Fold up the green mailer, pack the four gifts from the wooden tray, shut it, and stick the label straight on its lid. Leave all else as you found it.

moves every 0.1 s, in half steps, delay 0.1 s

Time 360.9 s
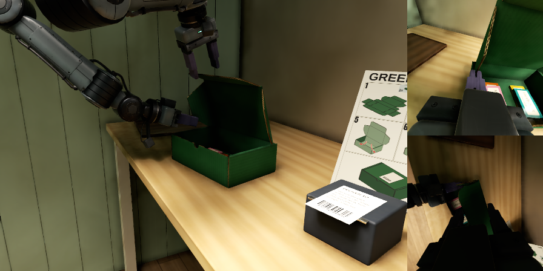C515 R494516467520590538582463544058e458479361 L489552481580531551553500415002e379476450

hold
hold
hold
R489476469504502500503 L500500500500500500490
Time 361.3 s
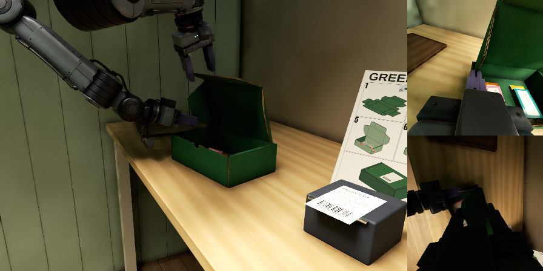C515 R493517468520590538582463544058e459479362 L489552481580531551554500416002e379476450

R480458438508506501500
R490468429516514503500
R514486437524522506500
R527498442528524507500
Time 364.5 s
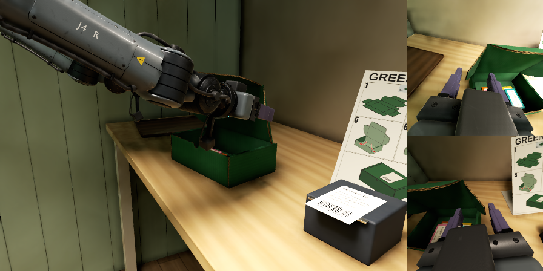C515 R527536427563531571575501433061e427475343 L486536483587531539541500409060e361475465

R518518522 L525518510500498500500
R512518521500502500500 L524516506500496500500
R504514518500506500500 L518514498500492500500
R493510515500514500500 L513510487500484500500
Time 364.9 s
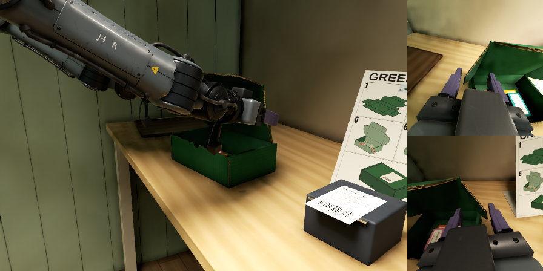C515 R529539432565531570573501432061e430477348 L491540484585531542544500410060e368477462

R483504514500522500500 L508504477500478500500
R477500514500524500500 L509500473500478502500
R477498514500520500500 L508496477500480502500
R487498511498512500500 L507496485500488500500
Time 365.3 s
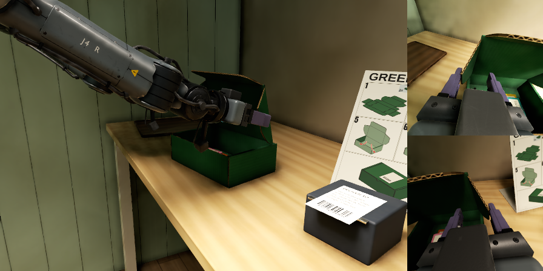C515 R525540435575531559561501421061e421476357 L493540479578531555558500418060e377476450

hold
R498500500500502500500
R498500500500500500497 L498500500500500500497
R500500500500500500500
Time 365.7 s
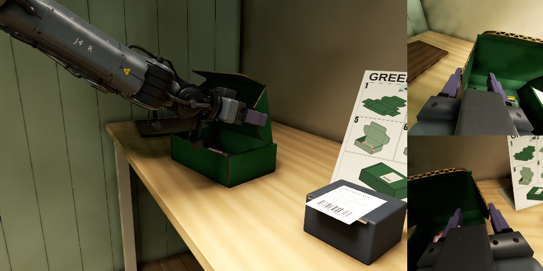C515 R525540436576531557560500420061e420476359 L493540478577531556559500419060e378476449

hold
hold
R500500500500500500497 L500500500500500500497
hold
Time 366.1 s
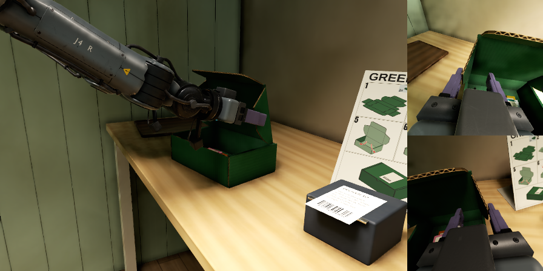C515 R525540435576531557560500420056e420476359 L493540478577531556559500419054e378476449

R500500502500500500497 L500500500500500500497
hold
R500500500500500500497 L502500500500500500497
R500500500
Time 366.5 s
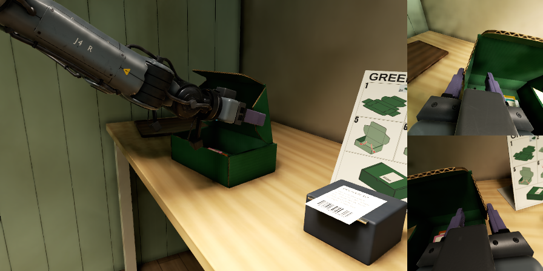C515 R525540436576531557559500420050e420476359 L493540478577531556559500419048e378476449

R500500500500500500497 L500500500500500500497
hold
R500500500500500500497 L500500500500500500497
hold
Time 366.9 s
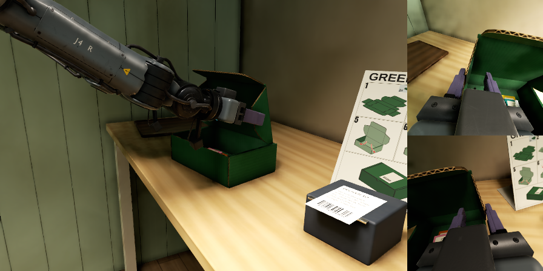C515 R525540435576531556559500420044e420476359 L493540478577531556559500419043e378476449

R500500500500500500497 L500500498500500500497
hold
R500500500500500500497 L500500500500500500497
L500500500
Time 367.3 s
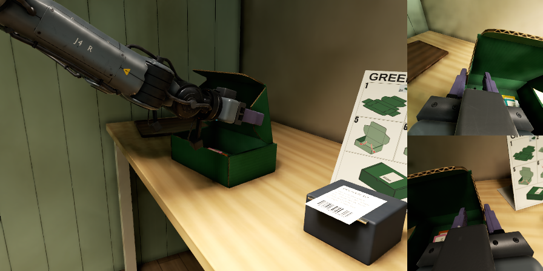C515 R525540435576531556559500420039e420476359 L493540478577531556559500419037e378476449

R500500502500500500497 L500500500500500500497
hold
R500500502500500500497 L500500500500500500497
R500500500
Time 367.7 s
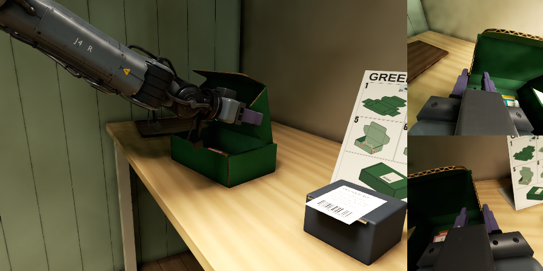C515 R525540436576531556559500420033e420476359 L493540478577531556559500419031e378476449

R500500500500500500497 L500500500500500500497
hold
R500500500500498500497 L500500500500500500497
hold
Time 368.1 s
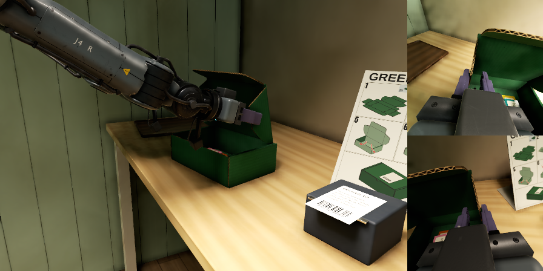C515 R525540436576531557560500420027e420476359 L493540478577531556559500419025e378476449

R500500500500500500497 L502500498500500500497
hold
R500500502500500500497 L500500500500500500497
R500500500
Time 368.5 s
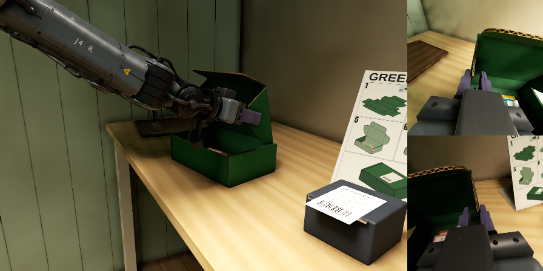C515 R525540436576531557560500420021e420476359 L493540478577531556559500419020e378476449

R500500500500500500497 L500500500500500500497
hold
R500500500500500500497 L500500500500500500497
hold
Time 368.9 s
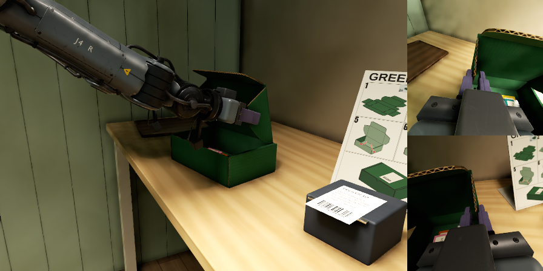C515 R525540435576531557560500420016e420476359 L493540478577531556559500419014e378476449

R500500500500500500497 L500500500500500500497
hold
R500500500500500500497 L502500498500500500497
hold
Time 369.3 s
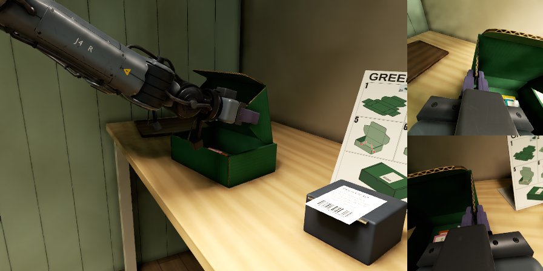C515 R525540435576531557560500420010e420476359 L493540479576531557560500420007e378476449

R498500502500500500497 L502500496500500500497
hold
L502500496
hold
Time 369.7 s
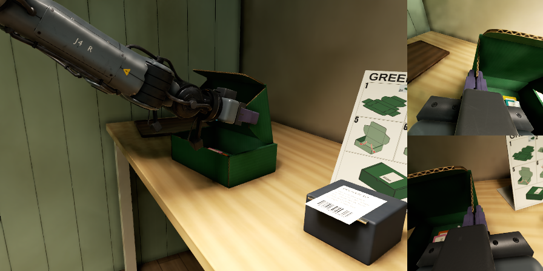C515 R525540435577531556559500419007e420476359 L493540479576531558560500420006e378476448

hold
R488512497 L495514489
R481526490 L485526485
R477536486 L480538482e501504508
R481538486 L481538484e506508519
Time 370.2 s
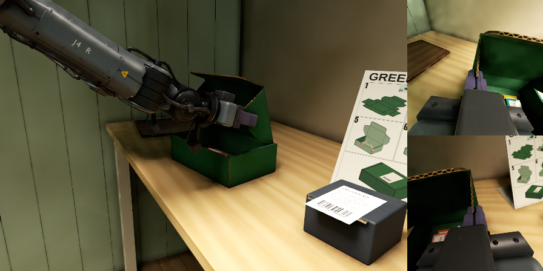C515 R523543433577531556559500419007e419476358 L491543477576530558561500421006e379476448

R487538487 L485538491
R493536489 L486536495
R497522494 L492524499
hold
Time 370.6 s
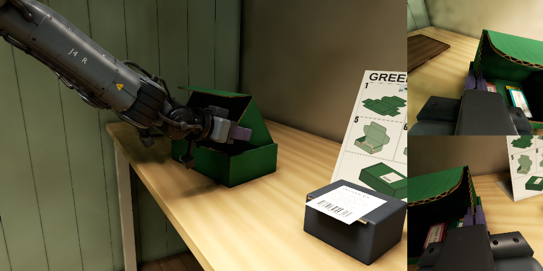C515 R520551431576531557560500420007e421476358 L487551475576530557560500420006e381476449

hold
R502500500
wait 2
R500500500500500500497
hold
R498506500 L500508500
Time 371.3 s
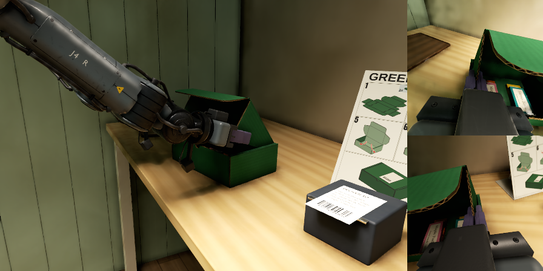C515 R520551430576531557560500420007e422476358 L487551475576530557560500420006e381476449

R498510500 L498512498
R498508500 Le505502509
L500504500
hold
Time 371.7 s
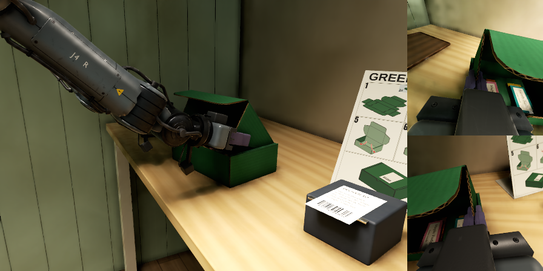C515 R520552430576531557560500420006e422477358 L487552475577530557560500420006e382477450

hold
hold
hold
R500500500500500500514
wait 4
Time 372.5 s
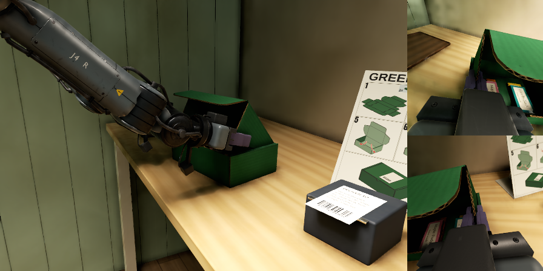C515 R519552430576531557560500420020e422477358 L486552475576531557560500420006e382477450

hold
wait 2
R491496493
R470488479
R455484466
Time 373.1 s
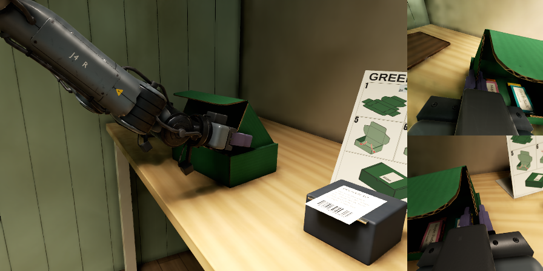C515 R518551429576531557560500420020e419475356 L487552475576531557560500420006e382477450

R451482463
R478480452500500500538
R520482432
R547482426494494499500
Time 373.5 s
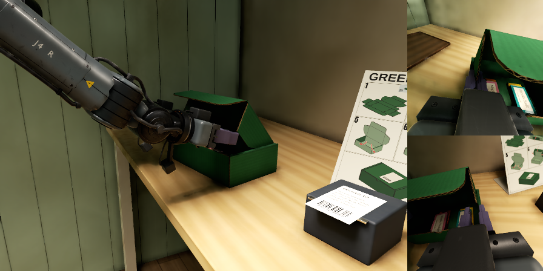C515 R511547419576531557560501420020e413472347 L486552475576531557560500420006e382477450

R548476440486484497500
R538468461480478496500e528492440
R530456483476476496500
R522448502476474494500
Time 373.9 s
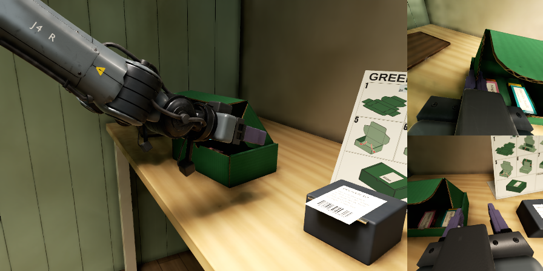C515 R520541408570537562569490428058e419470334 L487552475576531557560500420006e382477450

R515446513476472494500
R512444517476472496500
R512442519476474496500
R510444523476474496500
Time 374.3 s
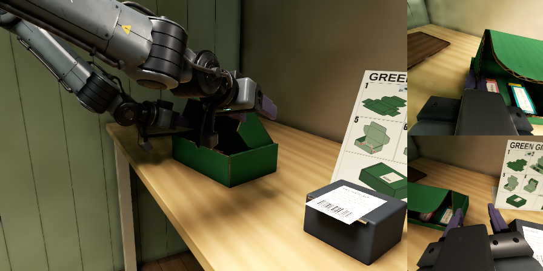C515 R524529411557546567581476447058e427467324 L487552475576531557560500420006e382477450

R505448529476474496500
R495456536476472496500
R484466547476472494500
R475478552476474494500
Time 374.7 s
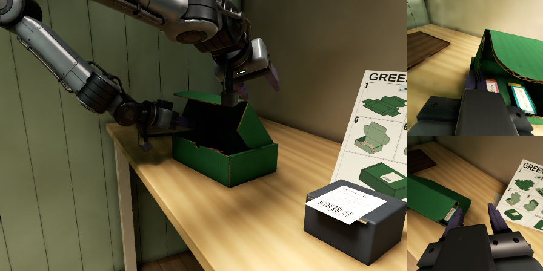C515 R524518418545557568589465470058e438467319 L487552475576531557560500420006e382477450

R467486553476474496500
R463492551476472496500
R463494553476472496500
R463496553476474496500
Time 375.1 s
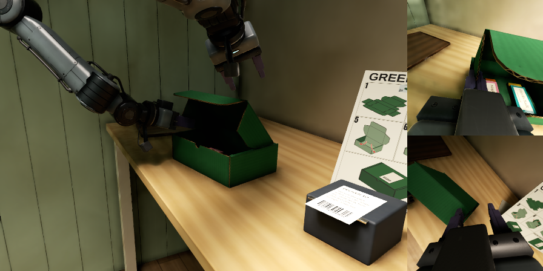C515 R516516429534568565591458496058e447470323 L487552475576531557560500420006e382477450

R463494553476474496500
R463494551476474496500
R463494551476472496500
R463496551476472496500e535522574
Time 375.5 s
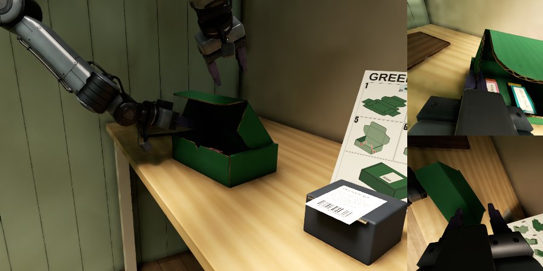C515 R508514441524578557587457522058e457474333 L487552475576531557560500420006e382477450

R465494553476474496500
R463494551476474496500
R465494549476474496500
R463504555480478498500
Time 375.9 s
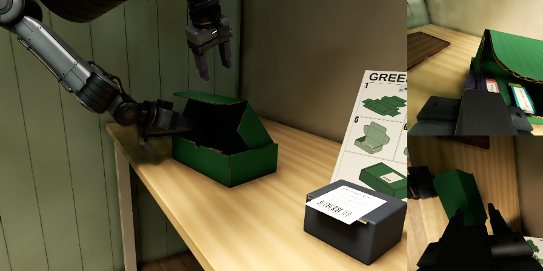C515 R500513452517587546579460547058e462478354 L487552475576531557560500420006e382477450

R460520565490488499500
R467524551496496500500
R486514521
hold
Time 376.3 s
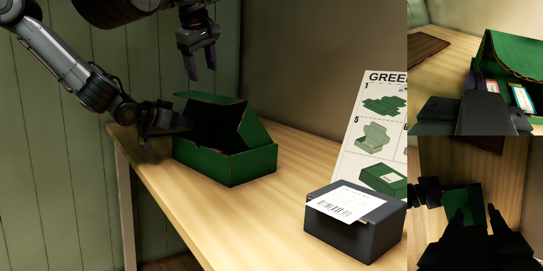C515 R493516464514590541574463556058e466478361 L487552475576531557560500420006e382477450

hold
R496518496
R493538493
R491544491
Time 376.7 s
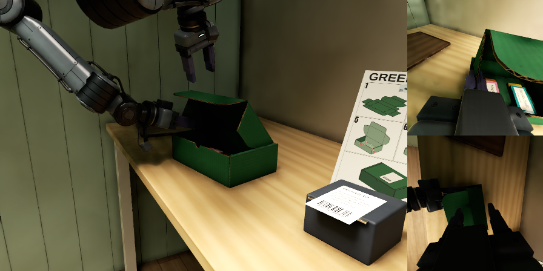C515 R493519464514590541574463556058e469477357 L487552475576531557560500420006e382477450

R491540493 L500502500500500500514
R494524495
hold
R500502498
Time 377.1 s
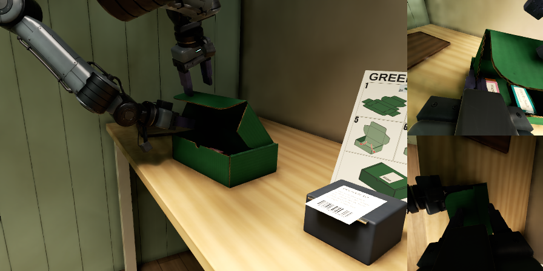C515 R491526462514590541574463556058e473476354 L486553475576531557560500420006e382477450

hold
hold
hold
hold
L498498496
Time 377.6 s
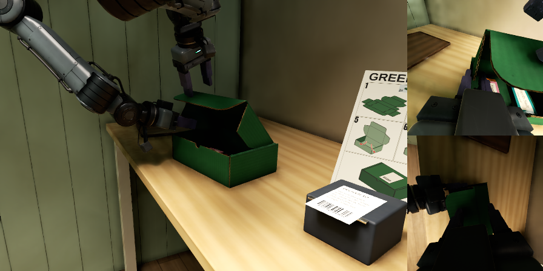C515 R491526462514590541574463556058e472476353 L487553475576531557560500420020e382477450

L481492484
L461484470
L449482463
L450482473
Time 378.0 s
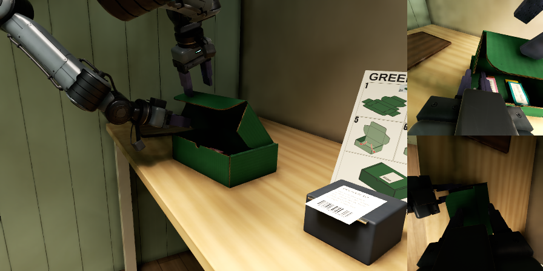C515 R491526462514590541574463556058e472476353 L480550470576531557560500420020e375475448

L444482515500502500500
L441484555502506502500
L450488564505516507500
L469492549507528511500
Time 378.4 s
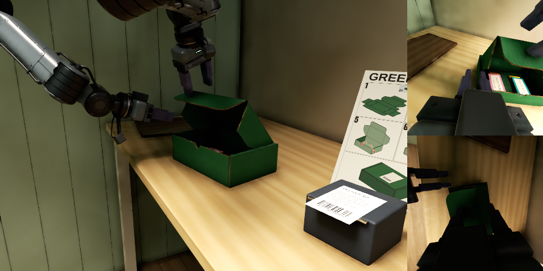C515 R491526462514590541574463556058e472476353 L468546477579532553555503416020e359473457

L490494543509534513500
L508494543509536513480
L529496539509534513500
L539498534509534513500
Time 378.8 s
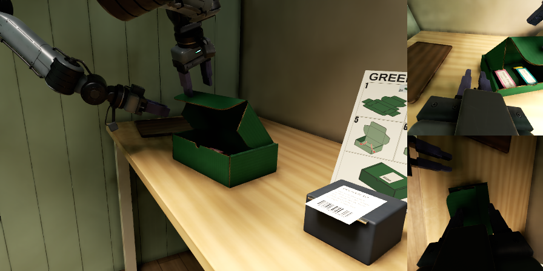C515 R491526462514590541574463556058e472476353 L469545486586538533531513406020e352472478

L545500530507534513500
L543500530509534513500
L544500528509536513500
L542502528507536515500
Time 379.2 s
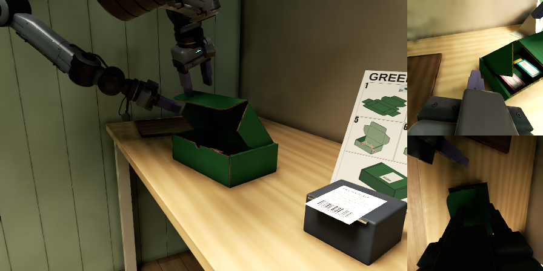C515 R491526462514590541574463556058e472476353 L479545493589545513503521402000e356470496

L541500530507534515500
L542500528509534513500
L542502528509534513500
L541502530509534515500
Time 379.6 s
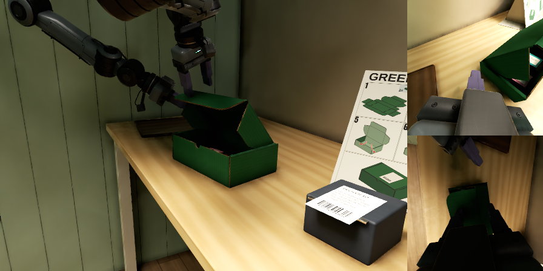C515 R491526462514590541574463556058e472476353 L488545499584553493476527407000e365468512

L542502528507536515500
L542504522507536515500
L545510512509534513500
L548516500509534513500
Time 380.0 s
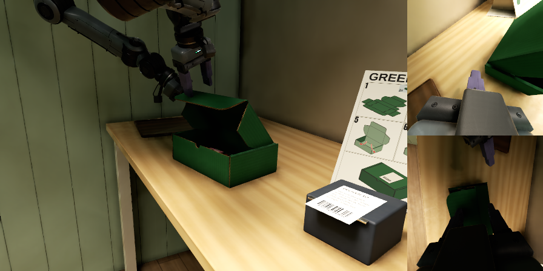C515 R491526462514590541574463556058e472476353 L498547504574563476449529419000e380465522

L545522490509534515500
L544526484509534515500
L544530478507532513500
L547532474507528511500
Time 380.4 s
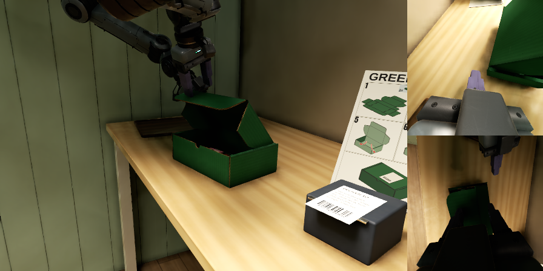C515 R491526462514590541574463556058e472476353 L508552500560571463428527436000e402463523

L544550462505518509500
L539564451
L521546464
hold
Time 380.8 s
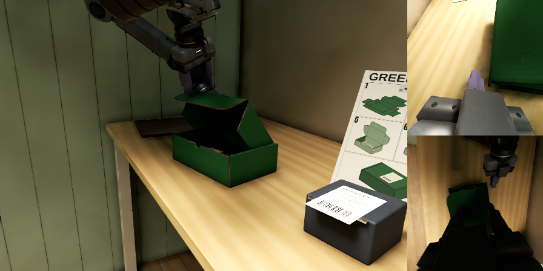C515 R491526462514590541574463556058e472476354 L516563491554574459422526443000e420464513

hold
hold
L495502493
R500502500 L489502491
